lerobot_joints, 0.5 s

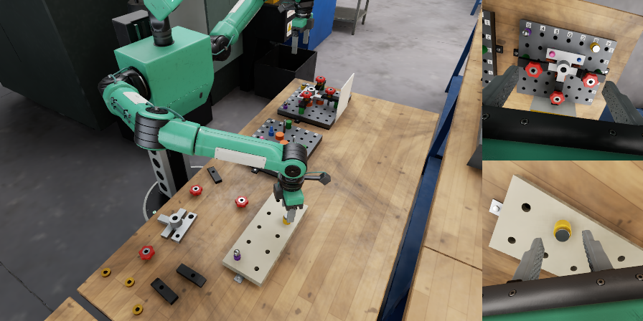R joints 103 17 -116 55 -67 80 -16, 771 -169 77, -1 0 -100, 75 -66 -1, 51. L joints 12 114 9 117 122 -98 39, 386 453 286, 0 -1 -100, -18 98 -1, 110. Torso joints 568. Base. Camera 1071 -683 824, -50 54 -67, 75 66 -4
{"right_j1.pos": 102.8, "right_j2.pos": 17.3, "right_j3.pos": -116.1, "right_j4.pos": 54.6, "right_j5.pos": -66.6, "right_j6.pos": 79.7, "right_j7.pos": -16.4, "right_grip.pos": 46, "left_j1.pos": 12.4, "left_j2.pos": 114.2, "left_j3.pos": 9.5, "left_j4.pos": 117.2, "left_j5.pos": 121.8, "left_j6.pos": -97.6, "left_j7.pos": 39.1, "left_grip.pos": 100, "t1.pos": 568.4, "forward.pos": 0.0, "left.pos": 0.0, "turn_left.pos": 0.0}

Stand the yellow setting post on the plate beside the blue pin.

{"right_j1.pos": 101.7, "right_j2.pos": 17.3, "right_j3.pos": -116.6, "right_j4.pos": 55.2, "right_j5.pos": -67.6, "right_j6.pos": 78.1, "right_j7.pos": -15.7, "right_grip.pos": 35, "left_j1.pos": 12.2, "left_j2.pos": 114.2, "left_j3.pos": 9.5, "left_j4.pos": 117.2, "left_j5.pos": 121.8, "left_j6.pos": -97.6, "left_j7.pos": 39.1, "left_grip.pos": 100, "t1.pos": 568.4, "forward.pos": 0.1, "left.pos": -0.2, "turn_left.pos": 0.0}
